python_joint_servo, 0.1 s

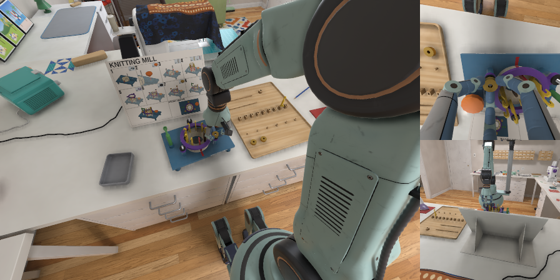R joints -8 10 113 -2 46 -57, 403 56 124, 0 0 -100, 41 91 0, 21, tips 0 -18 147, 17 10 146, -16 10 147. Torso joints 154. Camera 50 189 642, 53 -16 -83, -30 -96 0
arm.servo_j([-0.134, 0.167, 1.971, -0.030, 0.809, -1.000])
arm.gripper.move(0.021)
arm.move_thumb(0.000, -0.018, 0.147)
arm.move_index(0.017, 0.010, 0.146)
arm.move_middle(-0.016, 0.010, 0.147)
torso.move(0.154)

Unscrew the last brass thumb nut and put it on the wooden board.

arm.gripper.move(0.007)
arm.move_thumb(0.000, -0.007, 0.141)
arm.move_index(0.004, 0.002, 0.139)
arm.move_middle(-0.002, 0.001, 0.139)
